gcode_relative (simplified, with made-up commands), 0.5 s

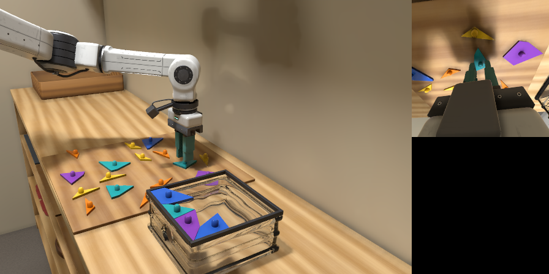R 842 20 41, 0 1 -100, 8 -100 -1, 22. Base. Camera 422 -757 440, 49 79 -37, 85 -52 2

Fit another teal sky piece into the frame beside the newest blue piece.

G91 G1 X-0.4 Y-0.3 Z-9.3 A-0.3 B0.0 C0.0 S0.0
